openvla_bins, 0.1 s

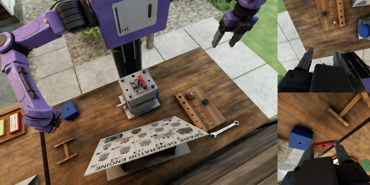R -406 152 657, -27 36 89, -29 86 -43, 61. L 347 -203 554, 4 46 89, -100 2 3, 60. Base. Camera 1539, -4 -46 -89

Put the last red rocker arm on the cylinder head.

142 119 121 127 125 121 145 128 128 128 128 128 128 163 128 128 128
